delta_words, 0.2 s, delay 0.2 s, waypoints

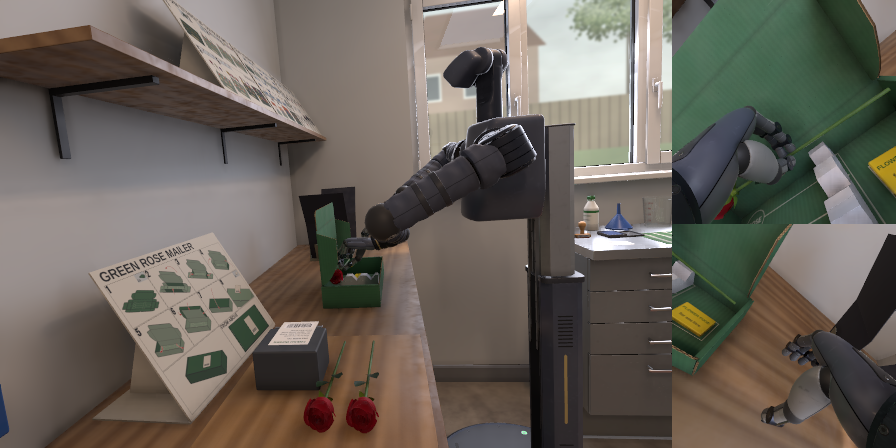R 146 290 1587, -8 100 1, -99 -8 14, 80, tips 15 -1 124, 21 94 125, 4 94 125, -12 94 122, -28 95 107. L 0 312 1326, -54 84 8, 81 55 -21, 0, tips 15 -37 124, 23 -53 125, 7 -52 125, -10 -43 56, -22 -42 51. Base. Camera 393, -1 13 99, 100 8 0

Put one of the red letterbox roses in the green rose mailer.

R near 1 tipaway 0 close 1t500501500i500500500m500500500r500500500l500500500 L left 10 down 40 tipaway 2 cw 2 tipright 1 open 1t499485494i498506498m498508495r500500500l500500500
